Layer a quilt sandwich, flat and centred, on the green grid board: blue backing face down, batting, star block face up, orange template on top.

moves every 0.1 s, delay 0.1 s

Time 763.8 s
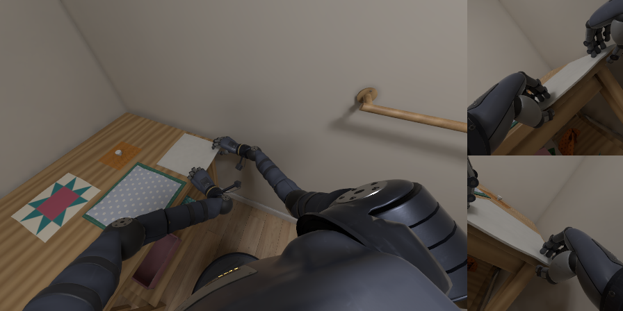C550 R476660391440573532436432535024t515528624i521566626m504567625r488564621l472566610e553624300 L458660349456573552547568444020t515469624i521435625m504433625r487437622l472435609e432604271

Rt500503499i500497499r500496500l500496500 Lt500501500i500499500m500501500r500501500l500501500
Rt500499500i500499500m500499500r500499500l500501500 Lt500497500i500501500m500501500r500501500
Rr500502500l500502500 Lt500493499i500503500m500502500
Rm500499500 Lt501491498i499505499
R500500501r500497500l500496500 L499499500t500503501i500499500m500499500r500501500l500501500
R499498501t500505499i500497499m500498499r500495500 L499498501t500501501i500501500m500501500r500502500l500502500e497502497
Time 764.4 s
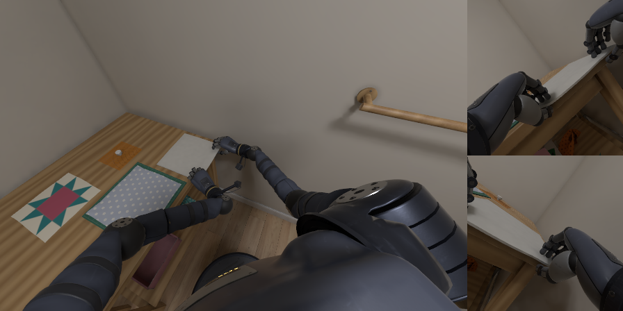C550 R476660391440573532436432535022t515529624i521565625m504566626r488565622l472567609e553624300 L458660349456573552547568444011t516462622i521437625m504435625r487438622l472436609e431604271

R498496501t500504500i500495500m500494499r500494500l500495500 L498497502t500497499i500503499m500502499e497504496
R498495501m500495500r500494500l500495500 L499496502t501492497i500505499m500503499e497503496
R498495501t500502500i500496500m500496500r500494500l500495500 L500495501t500493498m500503500r500501500e498503497
R499495500t499503500i500495500m500495500r500494500l501495500 L500495501e498503497
R500495500i500495500m500495500r500494500l501495500 L500496501i500502500l500501500e499503496
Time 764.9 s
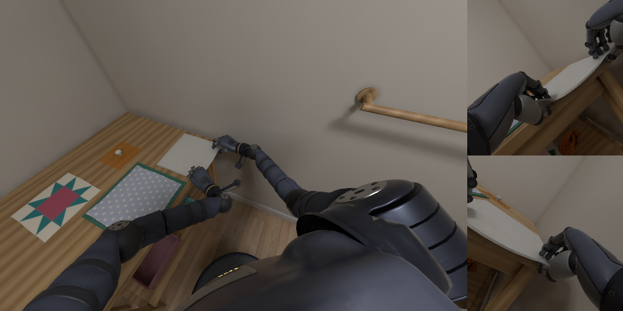C550 R475658391440573532435432535011t516533624i521559625m504560625r487555622l472558609e554624300 L457658350456573552548568444005t516459621i521440624m504438624r487441622l472438609e430606269

R500496500t500503500i500495500m500495500r500494499l500495500 L500496500t500498500i500503500m500501500r500501500e499503496
R499494501500500499500t500503501i500495500m500495500r500495499l500495500 L499494500499500499500t500497499r500502500l500502500e496503496
R496488503498500495500t500503501i500495500m500495500l500495500 L496489501497499495500i500503499m500502500e490503494
R491481505496499491500t500505500i500494499m500495500 L492483503496498491500i499504499r500502500l500502500e485503492
R486476506495499489500t500507499i500493498m500494499 L487477505496496488500e482500494
